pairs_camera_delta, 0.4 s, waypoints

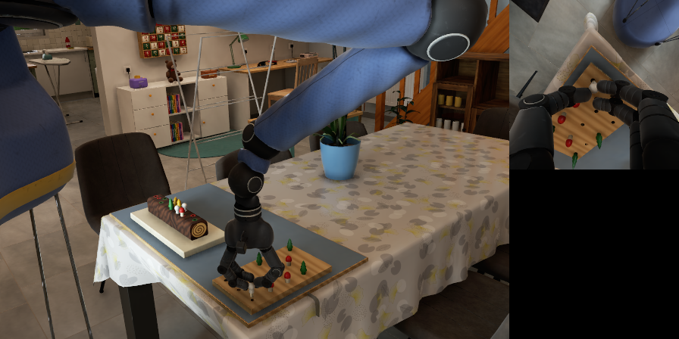R -6 269 1053, 5 94 34, -96 -5 27, 4, tips 0 -16 159, 15 13 161, -15 9 159. Camera 670, -4 -94 -34

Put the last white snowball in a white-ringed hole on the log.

position x=-36 y=-87 z=+32 rotation rx=-0.1 ry=+0.0 rz=-0.1 grip=-4 thumb thumb_x=+0 thumb_y=+3 thumb_z=-2 index index_x=+0 index_y=-4 index_z=-1 middle middle_x=+0 middle_y=+0 middle_z=+0
